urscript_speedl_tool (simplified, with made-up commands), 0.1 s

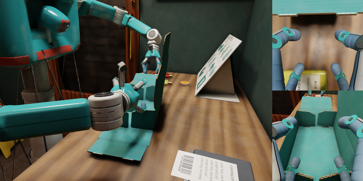R -9 219 557, 25 18 95, 67 68 -30, 85, tips 0 -48 123, 48 0 123, 0 51 123, -53 0 123. L 84 264 952, -8 82 -56, -85 -35 -40, 70, tips 0 42 123, 41 0 123, 0 -42 123, -42 0 123. Base. Camera 340, 0 35 94, 100 -1 0

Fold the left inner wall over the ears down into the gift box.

right: speedl(in_tool([0.000, 0.000, 0.000, 0.00, 0.00, 0.00]), a=5)
right: rq_move(59)
right: set_thumb([0.000, 0.000, 0.000])
right: set_index([0.000, 0.000, 0.000])
right: set_middle([0.000, 0.000, 0.000])
right: set_ring([0.000, 0.000, 0.000])
left: speedl(in_tool([0.000, 0.000, 0.000, 0.00, 0.00, 0.00]), a=5)
left: rq_move(112)
left: set_thumb([0.000, 0.000, 0.000])
left: set_index([0.000, 0.000, 0.000])
left: set_middle([0.000, 0.000, 0.000])
left: set_ring([0.000, 0.000, 0.000])
set_base([0.000, 0.000, 0.00])
